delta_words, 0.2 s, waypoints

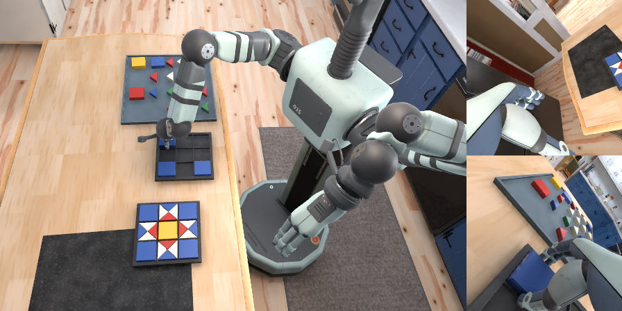R -157 990 738, -2 100 -1, -9 1 100, 53, tips 13 5 105, 20 71 106, 5 70 105, -8 35 47. L 173 610 251, 1 100 0, 82 -1 57, 81, tips 13 10 103, 18 -89 104, 3 -89 105, -11 -90 102. Base. Camera 1021, 7 82 56, 100 -8 0

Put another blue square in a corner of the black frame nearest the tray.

R right 0 open 1t500499500i500500500m500501500r500500500 L right 1 up 6 away 1 tipnear 1 tipleft 1 B500500500
